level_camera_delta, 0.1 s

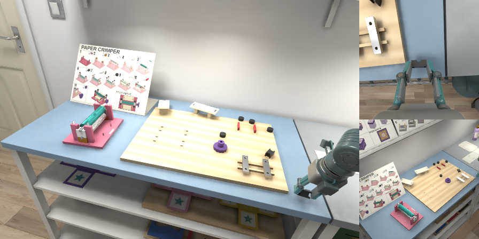R 397 488 429, 3 95 32, 95 7 -30, 35. Base. Camera 529, 3 52 85, 100 -5 0

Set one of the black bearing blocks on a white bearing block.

R500499503477505509465 B500500500
